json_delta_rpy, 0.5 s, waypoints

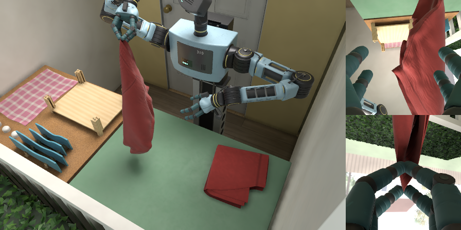R 454 -131 692, 79 23 -57, -34 93 -10, 0, tips 19 -3 131, 19 6 132, -19 7 130, -19 -7 130. L 373 111 351, 13 -81 -57, 99 6 14, 89, tips 19 53 131, 19 -53 131, -19 -53 131, -19 53 131. Base. Camera 1150 541 1282, -56 -38 -74, -51 86 -6

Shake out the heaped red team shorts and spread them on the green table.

{"right": {"position": {"x": 8.8, "y": 0.0, "z": 0.4}, "rotation": {"roll": 13.8, "pitch": 5.1, "yaw": -9.7}, "thumb": {"thumb_x": 0.0, "thumb_y": 23.5, "thumb_z": -15.8}, "index": {"index_x": 0.0, "index_y": -36.8, "index_z": -27.3}, "middle": {"middle_x": 0.0, "middle_y": -30.9, "middle_z": -22.3}, "ring": {"ring_x": 0.0, "ring_y": 30.2, "ring_z": -21.4}}, "left": {"position": {"x": -0.1, "y": 0.1, "z": 0.0}, "thumb": {"thumb_x": 0.0, "thumb_y": 0.2, "thumb_z": 0.0}, "index": {"index_x": 0.0, "index_y": -0.2, "index_z": 0.1}, "middle": {"middle_x": 0.0, "middle_y": -0.2, "middle_z": 0.1}, "ring": {"ring_x": 0.0, "ring_y": 0.2, "ring_z": 0.1}}, "base": {"forward": -0.1, "left": 0.2, "turn_left": 0.0}}
